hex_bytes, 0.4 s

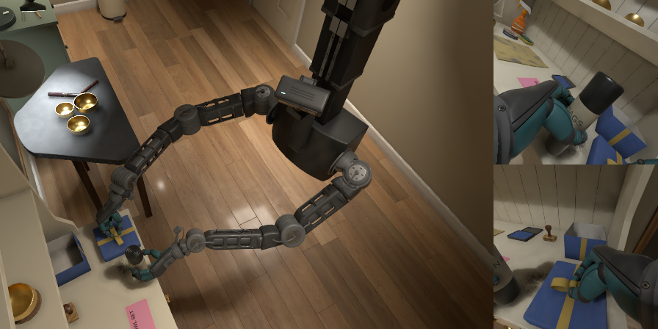R -381 1320 575, 24 86 -44, -87 0 -48, 4, tips 15 31 124, 16 58 125, 6 44 72, -10 40 63. L -274 1291 457, -93 34 16, 18 0 98, 45, tips 15 -16 124, 21 -75 125, 4 -77 125, -13 -77 121. Base. Camera 1379, 8 82 57, 100 -9 0

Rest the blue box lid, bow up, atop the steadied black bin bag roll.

A5A7B742E7CF803849FFF8008008008008008008018047CB80080E7CD800800800800800800ADF800800800800800800800800800800800800800800800
